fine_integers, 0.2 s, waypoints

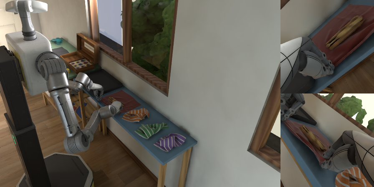R 478 -179 25, 36 23 -91, 76 49 42, 0, tips 17 44 135, 26 54 136, 7 52 136, -11 47 60. L 462 47 17, 1 1 -100, -99 10 -1, 0, tips 17 -44 135, 25 -52 135, 6 -50 135, -12 -46 60. Base. Camera -284 -1373 1137, 52 65 -56, 79 -61 3
47846,-17852,2527,13755,25302,5629,0,1732,4387,13539,2618,5440,13560,657,5246,13612,-1089,4701,6029,46208,4691,1743,-20980,23184,-91,0,1742,-4448,13537,2529,-5230,13500,600,-5025,13487,-1157,-4639,6010,0,0,0

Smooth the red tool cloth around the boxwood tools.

47911,-17814,2632,13919,25305,5561,0,1905,5750,13084,2379,4703,13271,660,4609,13260,-1088,4709,6032,46285,4735,1870,-20978,23183,-92,0,1943,-5857,13045,2413,-4831,13317,624,-4701,13292,-1160,-4643,6005,2,4,0
